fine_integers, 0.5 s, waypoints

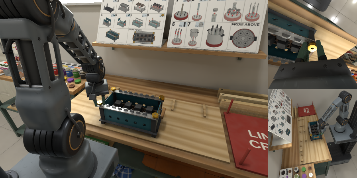R 344 69 150, 0 0 -100, -59 81 0, 25. Base. Camera -120 -298 560, 79 32 -52, 36 -93 -3
34423,6912,15004,9769,-29840,33,2536,0,0,0

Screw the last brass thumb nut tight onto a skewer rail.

34411,6916,15051,7166,-30599,15,4055,2,1,6
